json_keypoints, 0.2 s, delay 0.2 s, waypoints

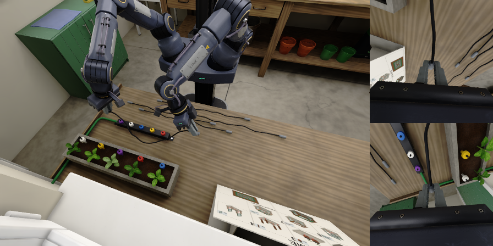R 605 -236 209, 3 -31 -95, 97 -22 10, 11. L 577 137 167, 9 44 -89, -97 -17 -18, 12. Base. Camera 913 250 776, -50 -22 -84, -32 94 -6
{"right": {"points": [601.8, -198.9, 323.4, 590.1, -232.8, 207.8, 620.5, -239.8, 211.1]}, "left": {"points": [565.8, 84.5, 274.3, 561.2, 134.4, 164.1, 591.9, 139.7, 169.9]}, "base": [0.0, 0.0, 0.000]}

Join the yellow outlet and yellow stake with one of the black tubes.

{"right": {"points": [628.8, -231.3, 348.1, 630.7, -242.5, 228.2, 649.6, -248.6, 230.7]}, "left": {"points": [544.9, 49.9, 291.5, 555.2, 76.4, 174.5, 573.2, 83.8, 179.5]}, "base": [-0.2, 0.5, 0.000]}
